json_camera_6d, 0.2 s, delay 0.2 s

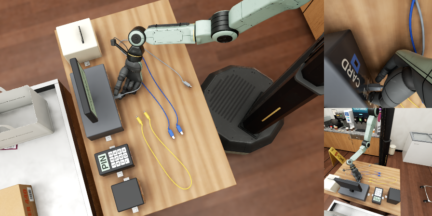R -183 -60 1437, -46 88 -12, 27 26 93, 15, tips 20 32 149, 20 80 150, 8 52 87, -13 49 79. Base. Camera 1423, 0 -25 -97
{"arm": {"position": [-0.183, -0.060, 1.437], "rotation": [-0.848, -0.389, 0.359, 0.271, 0.264, 0.926], "gripper": 0.015, "thumb": [0.020, 0.032, 0.149], "index": [0.020, 0.080, 0.150], "middle": [0.008, 0.052, 0.087], "ring": [-0.013, 0.049, 0.079]}, "base": [0.000, 0.000, 0.000]}

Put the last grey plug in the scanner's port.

{"arm": {"position": [-0.183, -0.067, 1.440], "rotation": [-0.848, -0.389, 0.360, 0.271, 0.265, 0.925], "gripper": 0.014, "thumb": [0.020, 0.033, 0.149], "index": [0.020, 0.079, 0.150], "middle": [0.008, 0.053, 0.089], "ring": [-0.014, 0.048, 0.079]}, "base": [0.000, 0.000, 0.000]}
